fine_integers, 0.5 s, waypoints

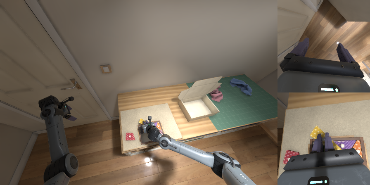R 490 -124 85, 66 8 -74, 12 -99 0, 13. L 622 441 220, 9 -3 -100, -88 -47 -7, 94. Camera 232 -14 898, 59 -11 -80, -19 -98 0
48985,-12367,8492,-28880,-1764,-11051,1286,62231,44079,21977,-26726,16012,-1500,9400

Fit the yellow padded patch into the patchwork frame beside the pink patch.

40474,-16772,8402,-26610,-7609,-10108,851,62227,44060,21969,-26727,16004,-1499,9400
